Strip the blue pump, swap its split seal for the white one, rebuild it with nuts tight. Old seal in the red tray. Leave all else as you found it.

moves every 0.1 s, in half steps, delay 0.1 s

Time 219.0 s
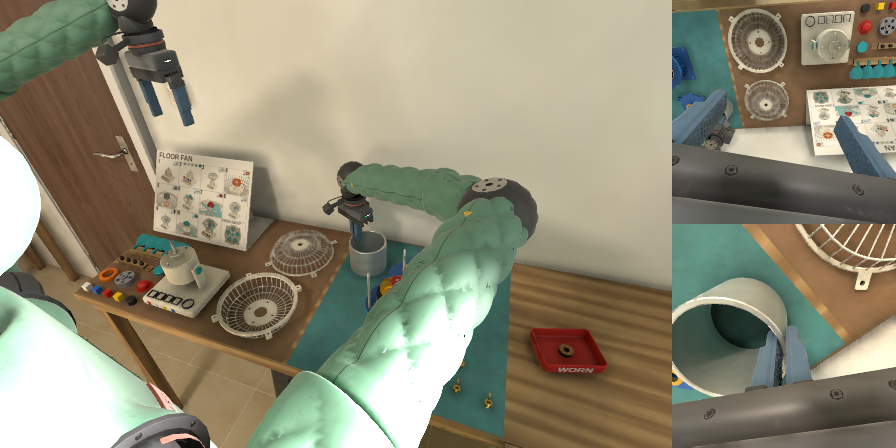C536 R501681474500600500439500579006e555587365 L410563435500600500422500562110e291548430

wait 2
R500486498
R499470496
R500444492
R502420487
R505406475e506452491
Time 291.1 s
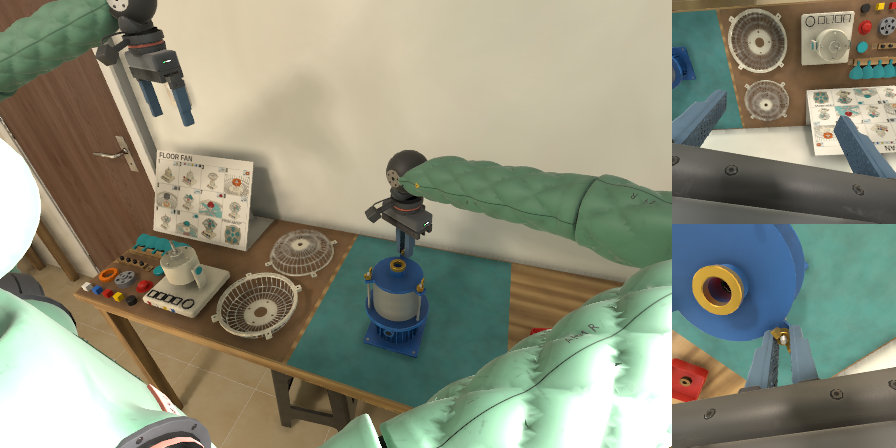C536 R529648417500600499446501584013e593567311 L410563435500600500422500562110e291548430

hold
hold
R500496498500504502517
hold
hold
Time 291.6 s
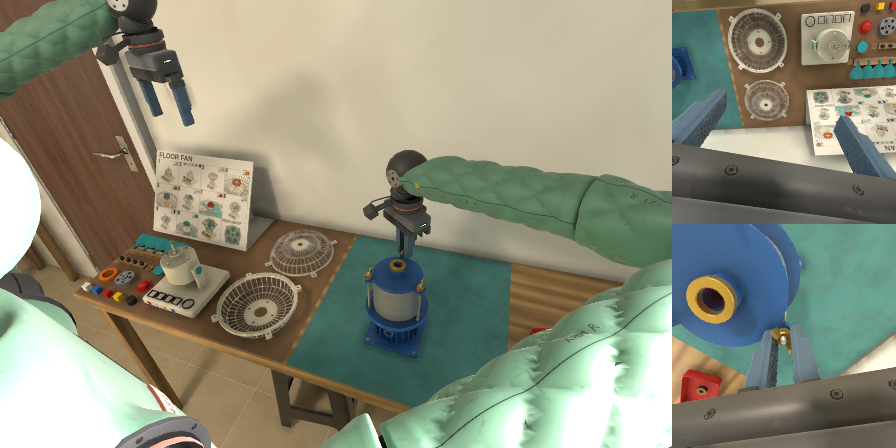C536 R529648417500600500451500587030e593567311 L410563435500600500422500562110e291548430

R500494498
R501486496
R501474496
R501456496500498500500
R501438494500492500500
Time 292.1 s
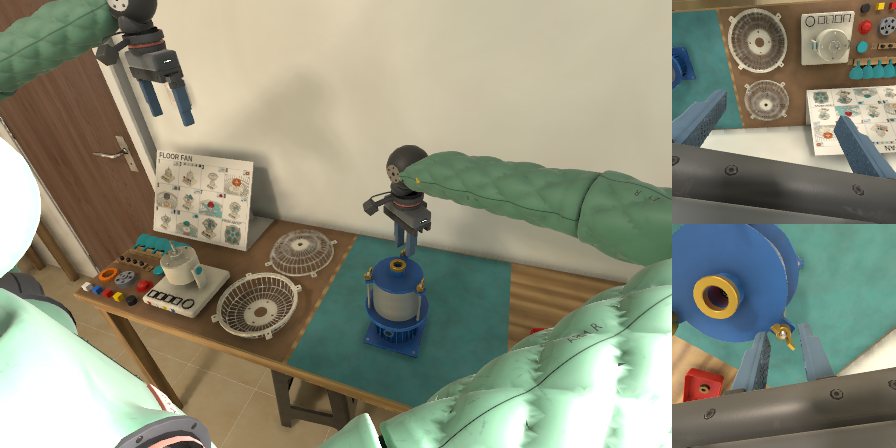C536 R529643417500600500451500587030e593565310 L410563435500600500422500562110e291548430

R507430484502482500500e500474488
R513434471500472500530e504476477
R520444455500466500500e511486461
R528456444500464500500
R531462439500464500500
